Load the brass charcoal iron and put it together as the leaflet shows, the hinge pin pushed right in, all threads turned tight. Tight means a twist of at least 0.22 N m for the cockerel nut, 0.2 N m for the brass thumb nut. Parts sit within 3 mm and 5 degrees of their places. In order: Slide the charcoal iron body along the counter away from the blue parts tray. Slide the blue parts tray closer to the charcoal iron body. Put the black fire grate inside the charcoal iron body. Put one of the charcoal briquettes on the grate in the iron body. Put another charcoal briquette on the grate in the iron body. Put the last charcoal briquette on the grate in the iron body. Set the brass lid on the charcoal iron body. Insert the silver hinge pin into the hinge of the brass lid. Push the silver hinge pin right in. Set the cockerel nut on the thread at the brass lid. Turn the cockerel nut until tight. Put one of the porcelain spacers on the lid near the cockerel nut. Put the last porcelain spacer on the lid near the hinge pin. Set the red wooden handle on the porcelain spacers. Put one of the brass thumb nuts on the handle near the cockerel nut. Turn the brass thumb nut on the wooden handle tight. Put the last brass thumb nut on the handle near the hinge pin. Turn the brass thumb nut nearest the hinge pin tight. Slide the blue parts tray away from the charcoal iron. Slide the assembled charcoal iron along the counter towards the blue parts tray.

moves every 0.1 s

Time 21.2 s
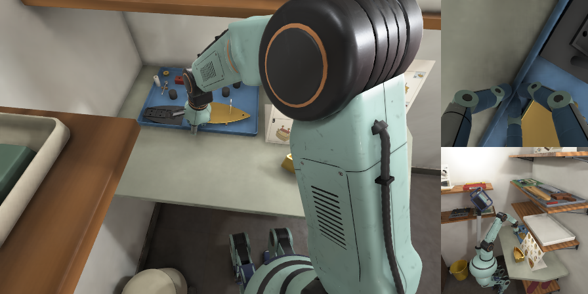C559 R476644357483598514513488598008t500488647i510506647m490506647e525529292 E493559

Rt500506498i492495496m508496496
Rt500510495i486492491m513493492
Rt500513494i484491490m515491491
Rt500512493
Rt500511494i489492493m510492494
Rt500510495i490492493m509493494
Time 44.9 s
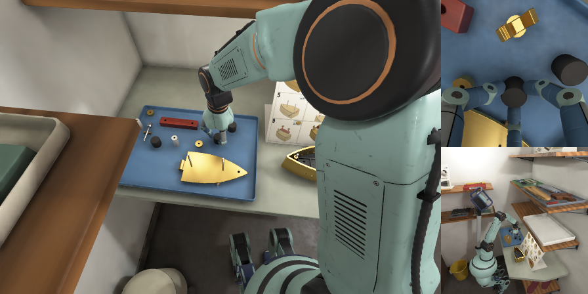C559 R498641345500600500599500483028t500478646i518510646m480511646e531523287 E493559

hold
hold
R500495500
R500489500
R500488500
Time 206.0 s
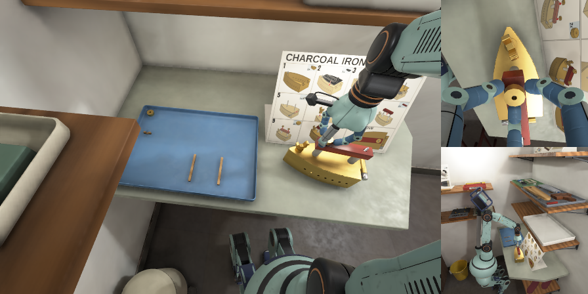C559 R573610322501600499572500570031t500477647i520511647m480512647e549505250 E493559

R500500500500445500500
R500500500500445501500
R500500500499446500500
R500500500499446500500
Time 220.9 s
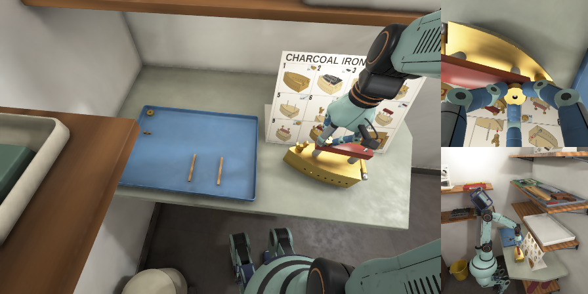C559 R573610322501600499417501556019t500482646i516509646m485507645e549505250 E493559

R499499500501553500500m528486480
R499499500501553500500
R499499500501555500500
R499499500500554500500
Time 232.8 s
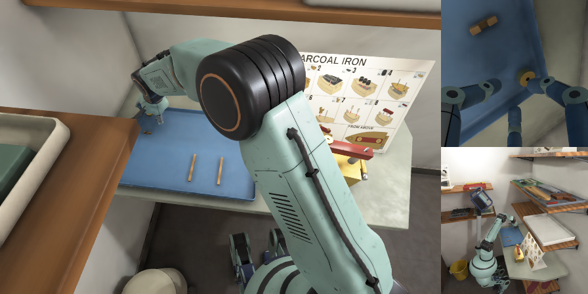C559 R438640372471589535460456580038t500473647i523513646m477514646e508542296 E493559

hold
R501499499
hold
hold
R500494500499498498500t500503499i498499499m502498499
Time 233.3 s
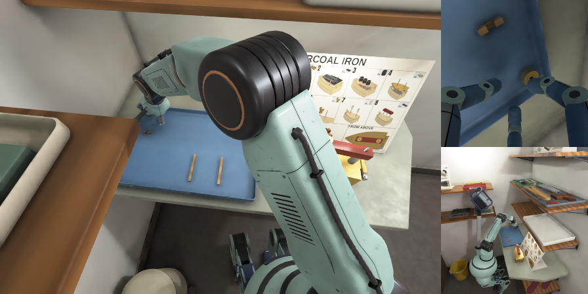C559 R438640371471589535460456580038t500473647i523513646m477514646e509541295 E493559

R499488501498495495500t500509497i490494496m511493496
R497488503494490490500t500503499i497498499m503498499
R495492504491485485500t500509496i489494495m512493495
R494495505490481484500t500499501i501501501m499501501
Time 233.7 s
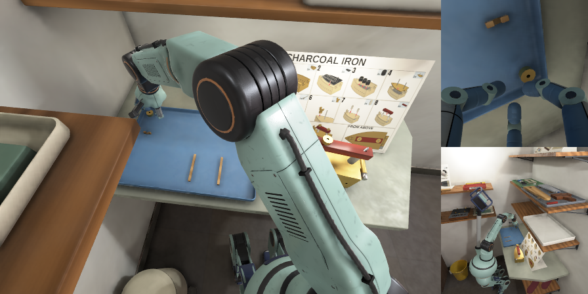C559 R437635372481595524443469576024t500479645i517510644m483510644e505546298 E493559

R494495504489478485500t500506498i493497498m507496497
R495496503492475487500t500497502i503502503m498501502
R495498502495473491500t500496502i505503503m495503503
R495501501499471494500i506503503
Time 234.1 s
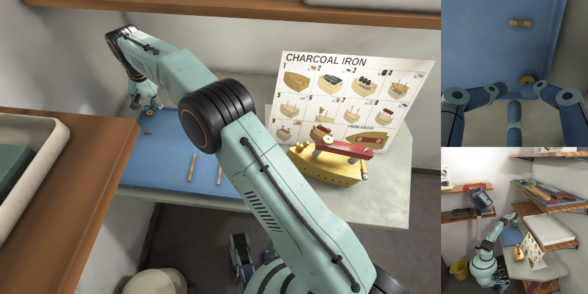C559 R436634373493599508418489556018t500481645i515509644m486508644e497566303 E493559

R494504502502470497500m495503502
R493506503504470499500
R492509504505471500500
R492510505505474500500
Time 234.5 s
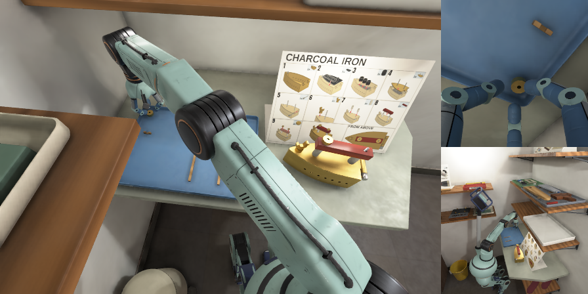C559 R432636374493599509401492508030t500477646i519511646m480511646e495571304 E493559

R493510504504477500500
R495507503503483500500
R497504502503489499500
R499502501502494499500
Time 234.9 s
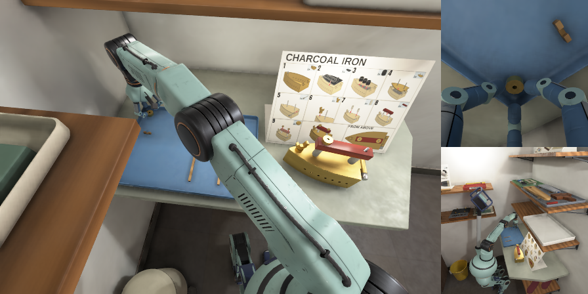C559 R430639376491599511402493483030t500477647i519511646m480511646e494573304 E493559

R499501500
R500500500
hold
hold
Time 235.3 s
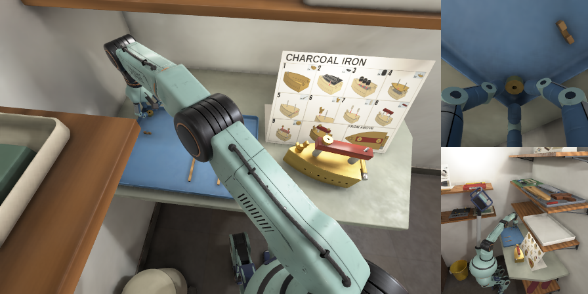C559 R430640376491599512402493479030t500477647i519511646m480511646e494573304 E493559

R500504501
R500507501
R499508501
R499508500
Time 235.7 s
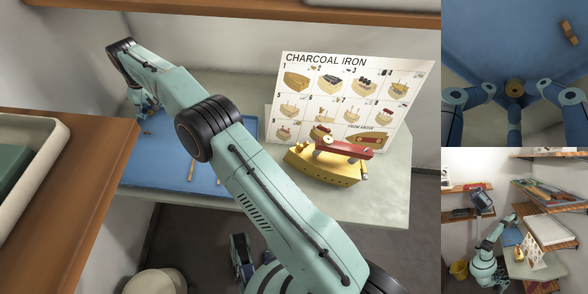C559 R430642376491599512402493479030t500477647i519511646m480511646e494574304 E493559

R500508500
R500507500
hold
R500502500
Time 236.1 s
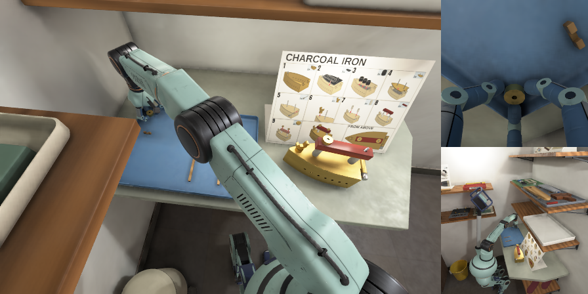C559 R430645376491599512402493479030t500477647i519511646m480511646e494575305 E493559

Rt500505500i496498500m504498500
hold
Rt500505500m504498500
Rt500501500i496498500m500499500
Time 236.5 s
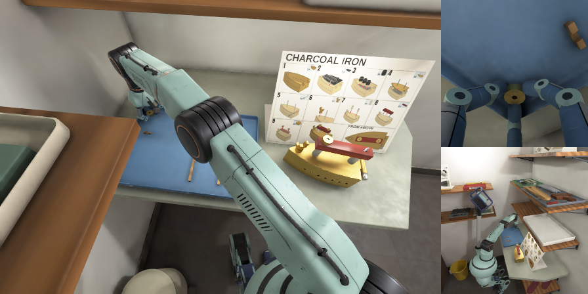C559 R430645376491599512402493479024t500480647i517510647m483510647e494575305 E493559

Rt500503498i497498498m504498498
Rt500506497i493496496m508495496
Rt500508497i492495496m511494495
Rt500506498i493496497m508495496
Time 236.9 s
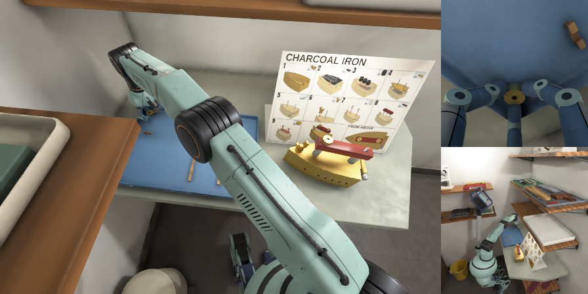C559 R430645376491599512402493479022t500481646i516509646m483510646e494575305 E493559

hold
Ri493497497
hold
R500498500
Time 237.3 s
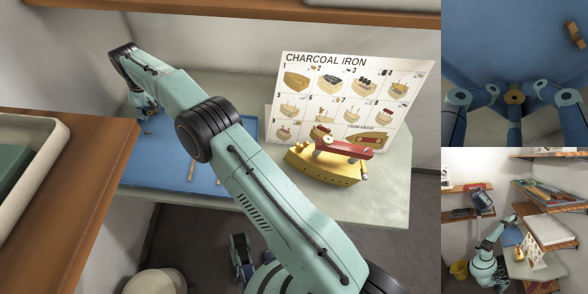C559 R430645376491599512402493479022t500481646i516509646m484510646e494575305 E493559

R501493499
R502488498t500506497i492496496
R503486497m508495496
R502488497
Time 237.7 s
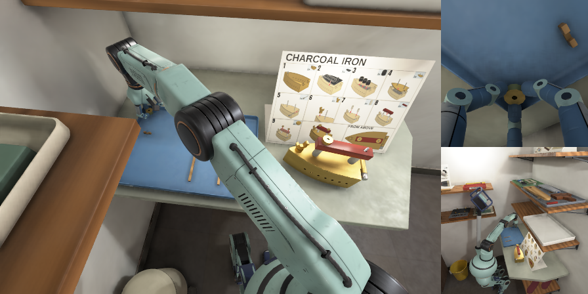C559 R430642376491599512402493479021t500482646i516509646m484510646e495571304 E493559

R501493498
hold
hold
R507494499502500501500
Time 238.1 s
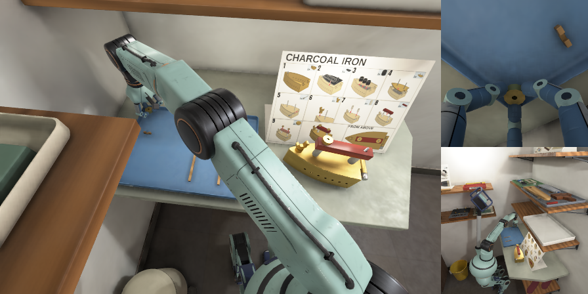C559 R431639375491599512402493479021t500482646i516509646m484510646e495569303 E493559

R515488496505500502500
R528482492508500503500t500507497i491496496m509494496
R539481489510499504500t500508497i490496495m510494495
R549481487510499504500
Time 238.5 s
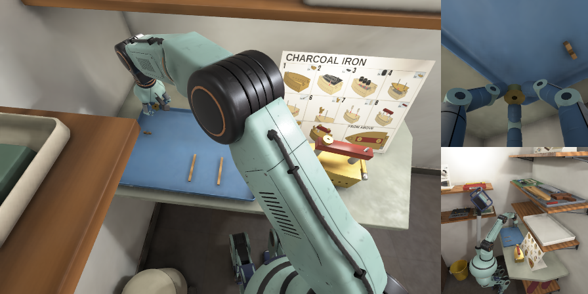C559 R442633372486596523403491478021t500482646i516509646m484510646e507545297 E493559

R554482484510500503500
R555485484509500502500m510493495
R555486484507499501500
R555487484506500501500
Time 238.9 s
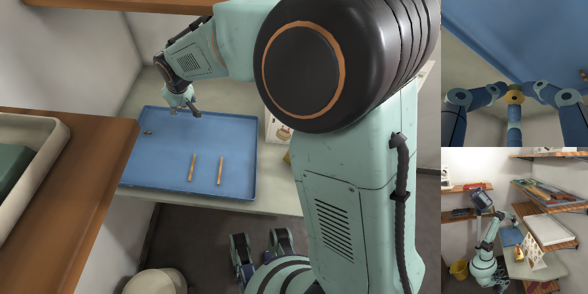C559 R463626367482592536403490476021t500482646i516509646m483509646e525524285 E493559

R555487484506500500500
R555487484505500499500
R554488485503500499500
R555488485502500498500
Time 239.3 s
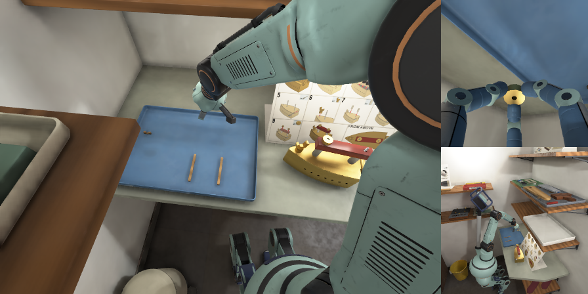C559 R490619359480588544404491475021t500482646i516509646m483509646e539513272 E493559

R556488485501500497500
R555488484500500497500
R555487484499500497500
R556487484498500496500
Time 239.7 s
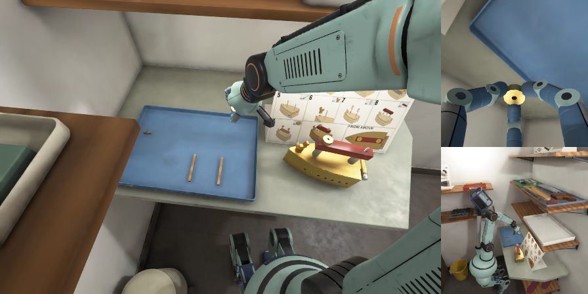C559 R514613352483588545404494474021t500482646i515509646m483509646e548507258 E493559

R555488484497500496500
R555488483495500497500
R553488483493500497500
R554489482492499497500
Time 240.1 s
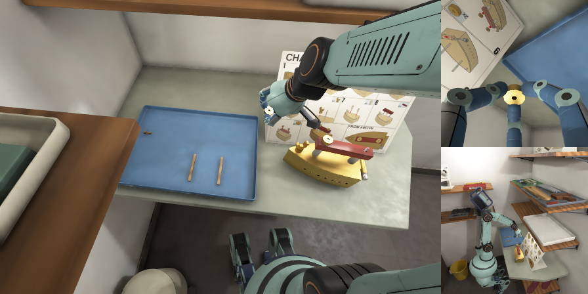C559 R536609345486590540404497474021t500482646i515509646m483509646e550505246 E493559

R554489481491499497500
R554489480490499498500
R553490479490499498500i491495496m511495495
R552491478490498498500
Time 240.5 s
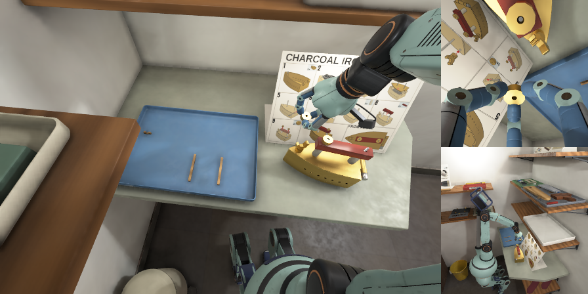C559 R562603335488596527404495473021t500482646i516509646m483509646e547505244 E493559

R552492476489498499500
R552493474490499499500
R551495474492499498500
R546498474494498498500
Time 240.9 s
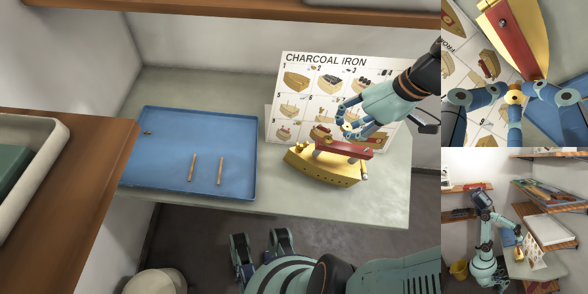C559 R582601325488598515404493471021t500482646i516509646m484510646e547505248 E493559

R541501476496499498500
R530503482497499498500
R518504489
R509503495
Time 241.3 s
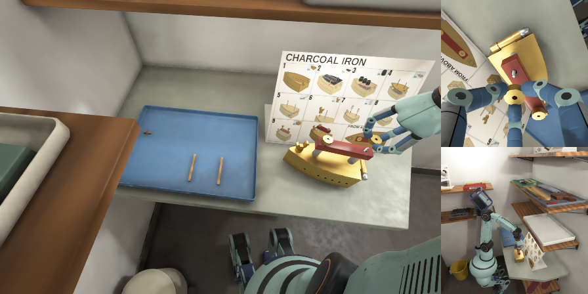C559 R598601315490599510405493470021t500482646i516509646m484510646e548506251 E493559

R502501498499500499500
Ri490496495m510493495
hold
R500501501
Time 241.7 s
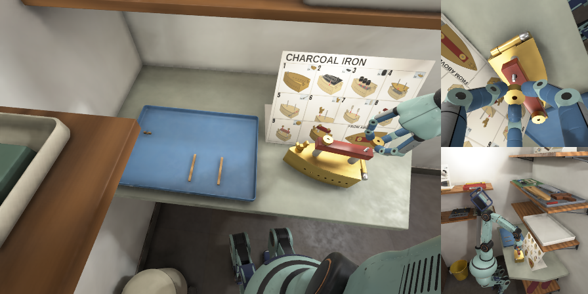C559 R598602314491599510405494470021t500482646i516509646m484510646e549506251 E493559

R500505501
R500510501499500499500
R500512501
R500511501499500500500
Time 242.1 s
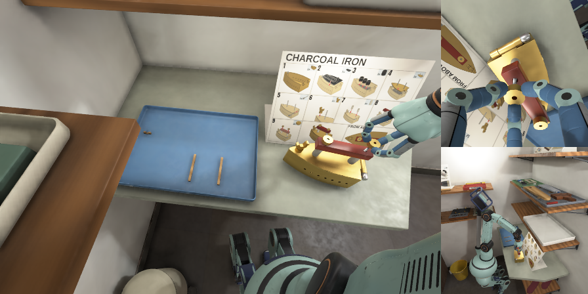C559 R598605315491599509405494470021t500482646i516509646m483510646e550506252 E493559

R500509501499500500500
R500507500
hold
R500501500
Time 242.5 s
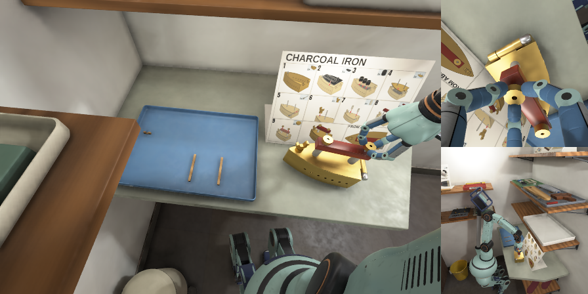C559 R598608315491599508405494470021t500482646i516509646m483510646e551506254 E493559

hold
R500500500
hold
R500503500
R500505500t500506497i493497497m508495496
R500504500t500502499i497499499m503498499
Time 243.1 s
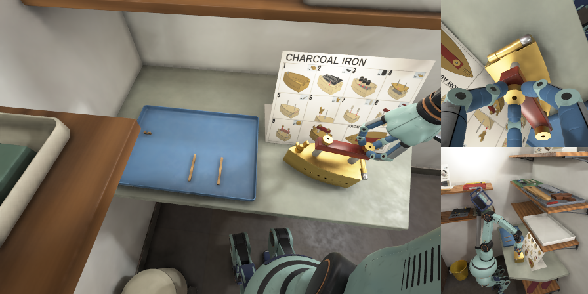C559 R598610315491599508405494470021t500482646i516509646m484510646e551506254 E493559

Rt500499500i501500500m499501500
Rt500497500i503502500m497502500
Rt500495500i504502500m496502500
Rt500496500
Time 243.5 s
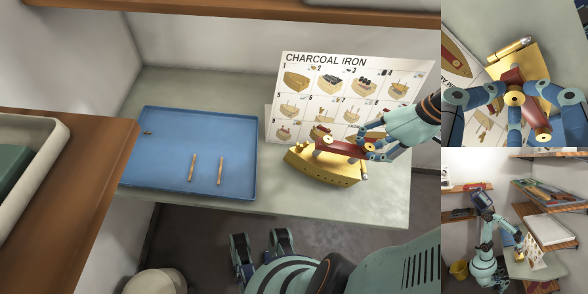C559 R598610315491599508405494470028t500478646i519511646m480511646e551506254 E493559

Rt500497500
Rt500498500i502501500
R500500500499500499500
R499500501495500496500
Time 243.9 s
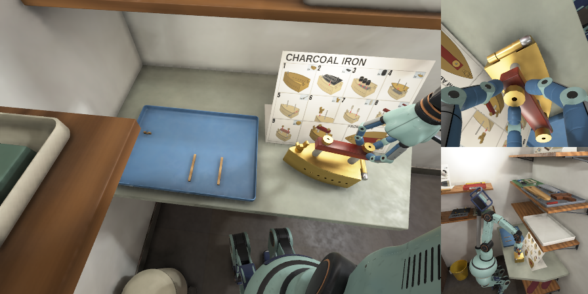C559 R598610315493600506405495470033t500475646i521512646m479512646e551506254 E493559

R498499501492500492500i501501500
R498499501494500494500i501501500
Ri500500501
hold
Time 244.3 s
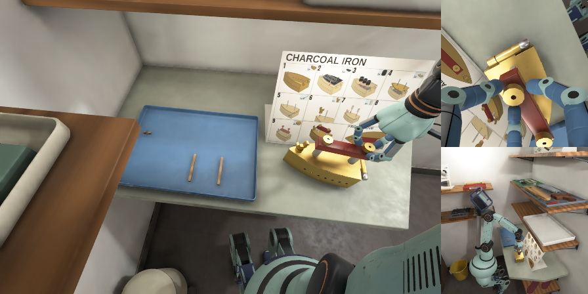C559 R598610315499600499405499470033t500475646i522513646m479512646e551506255 E493559

Rt500504500i497498500m504498500
Ri496498500
Ri496497500
Rt500504500i496498500m504498500
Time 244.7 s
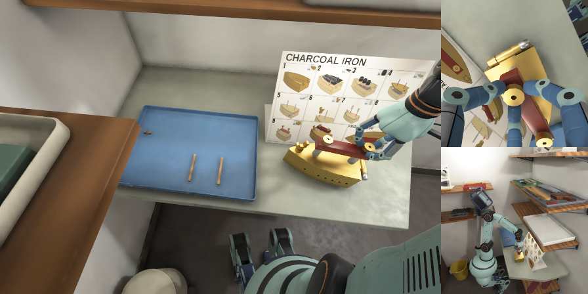C559 R598610315499600499405499470026t500479646i518510647m482510646e551506255 E493559

Rt500499500i496498500m504498500
Ri496498500m504498500
Rt500502499i498499499m502499499
Rt500506498i494497497m506497497
Rt500509497i490494494m510494494
Rt500509497i489494494m511494494
R500500500500504500500
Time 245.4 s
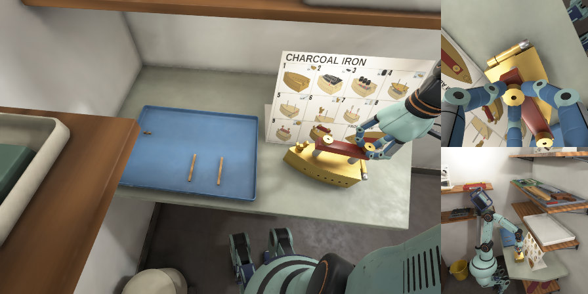C559 R598610315499600499405499470021t500480646i516509646m484509646e551506255 E493559

R500500500500522500500
R500500500500540500500
R500500500500549500500t500506498i491496496m508494496
R500500500500550500500t500507497i489496495m509494495
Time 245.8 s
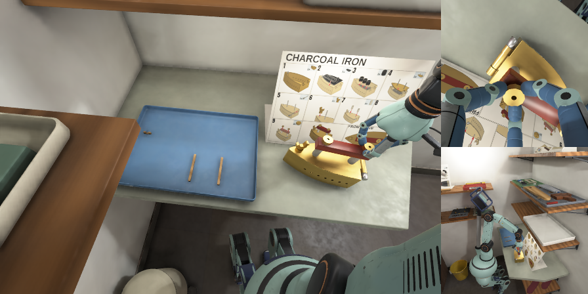C559 R598610315499600499401500511021t500481646i516508646m485510646e551506255 E493559

R500500500500552500500m510493495
R500500500500551500500
R500500500500551500500
R500500500500552500500
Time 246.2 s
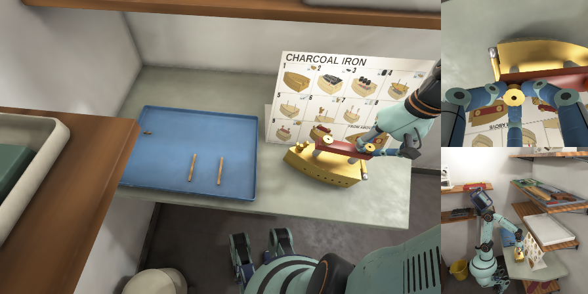C559 R598610315500600499445500584021t500481646i516509646m485510646e551506255 E493559

R500499500500551500500
R500499499500550500500
R500500499500551500500
R500500499500551500500
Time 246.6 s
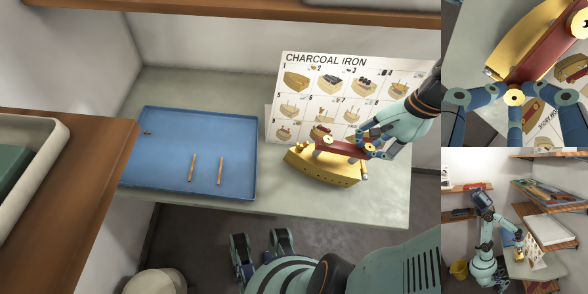C559 R598610315500600499519501598021t500481646i516509646m484510646e551506254 E493559

R500499500500551500500
R500499500500551500500
R500500499500551500500
R500500499501551500500t500507497i488496495
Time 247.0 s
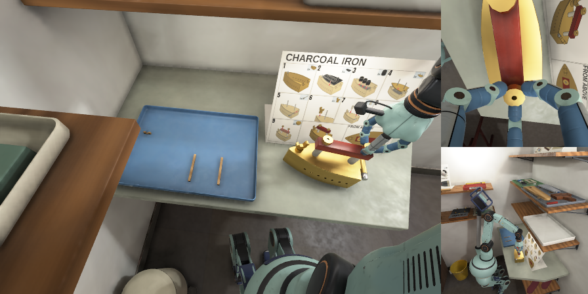C559 R598610315500600499577501564021t500481646i516509646m485510646e551506255 E493559

R500499499501551500500
R500499499500551500500
R500500500500551500500
R500500500500550500500
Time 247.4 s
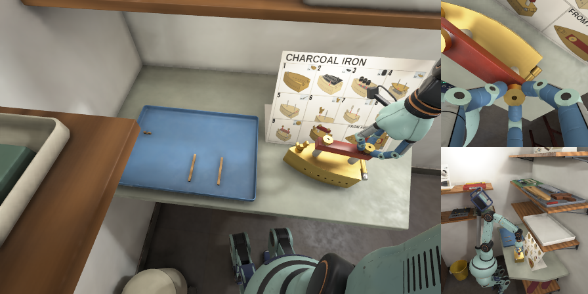C559 R598610315500600499598500482021t500481646i516509646m485510646e551506255 E493559

R500499499500551500500
R500499499500552500500
R499499500500551500500
R499499500500551500500
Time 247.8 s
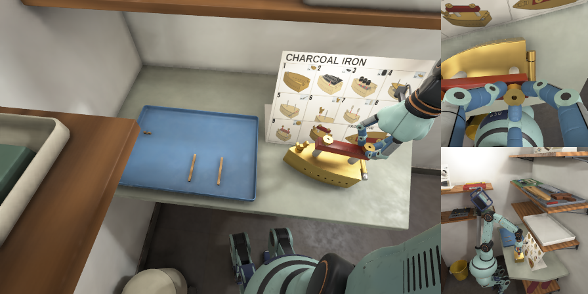C559 R598610315500600499557499418021t500481646i516509646m485510646e552506255 E493559

R500500500500550500500
R500499500500551500500t500506498i491498496m508495496
R499499500500551500500t500502499i497499499m503498499
R499500500500548499500t500499500i501501500m499501500
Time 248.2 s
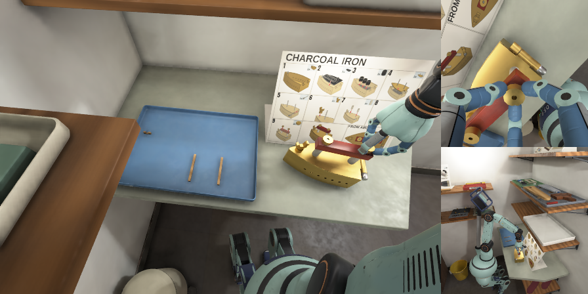C559 R598610315499600499484499401022t500481646i516510647m485510646e552506255 E493559

R500500500500530499500t500497500i503502500m497501500
R500501500500506500500t500497500m497501500
R500501500500478500500
R500500500500457500500t500499500i501501500m498501500
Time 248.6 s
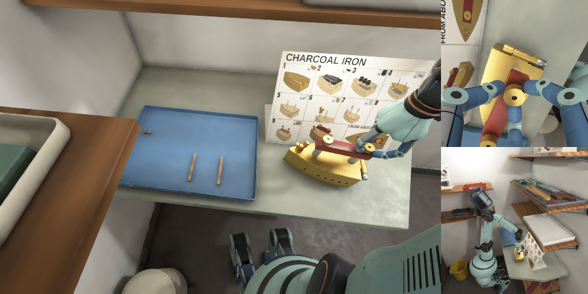C559 R598610315500600499465499406027t500478646i519511647m482511647e552506255 E493559

R500500500500447500500
R500500500500446500500i501500500m498500500
R500500500500446500500t500499500i501500500
R500500499500445500500m499500500
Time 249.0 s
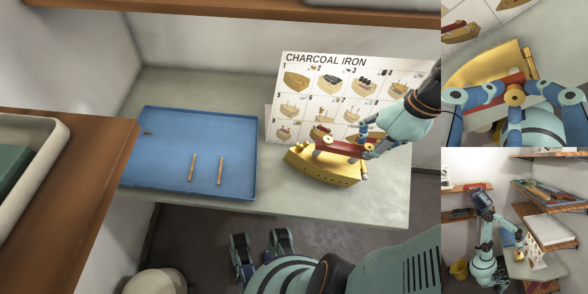C559 R598610315500600499541499409030t500477646i520512647m480512647e551506255 E493559

R500500499500446500500
R500500500500445500500
R500500500500445500500
R500500500499445500500
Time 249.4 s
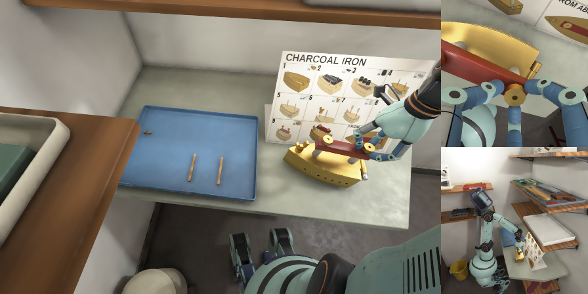C559 R598610315500600500598500479031t500477646i520512647m480512647e551506254 E493559

R500500500499446500500
R500500500500446501500
R500500500500445501500
R500500500500446500500
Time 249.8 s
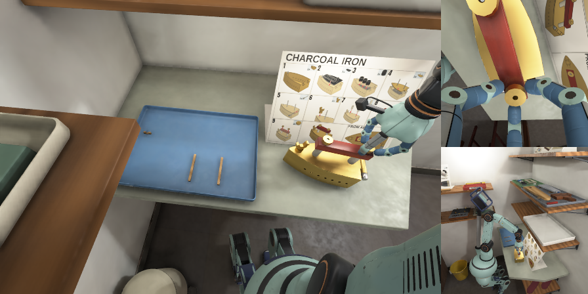C559 R598610315499600499587501549031t500476646i520512647m480512647e552506255 E493559

R500500501500446500500
R500500500500445500500
R500500500500445500500
R500500500500446500500
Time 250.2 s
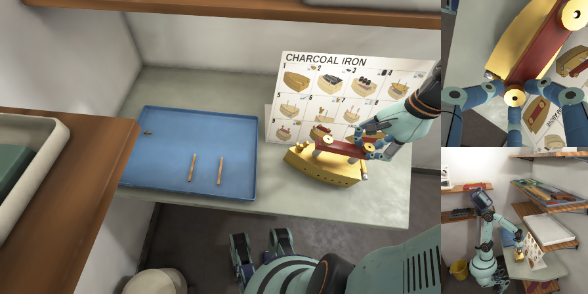C559 R598610315500600499512501599031t500476646i520512647m480512647e551506255 E493559

R500500500500446500500
R500500500500446500500
R500500500500445500500
R500500500500450500500
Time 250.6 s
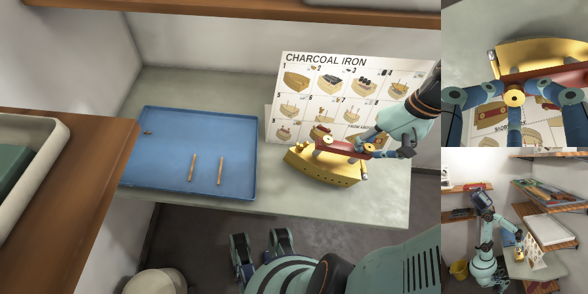C559 R598610315499600499435500576031t500476646i520512647m480512647e552506255 E493559

R500500500500468500500
hold
hold
hold
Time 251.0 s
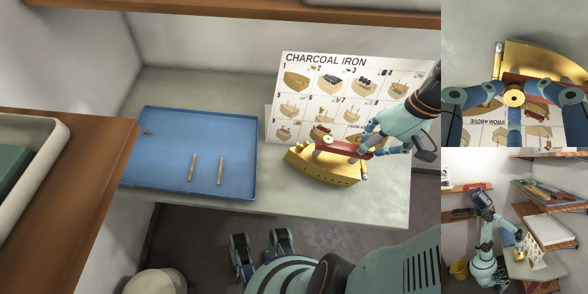C559 R598610315499600499417500555031t500476646i520512647m480512647e552506255 E493559

R500500500500477499500
R500500500500454500500
R500500500500446500500
R500500500500446500500t500504500i495498500m504498500
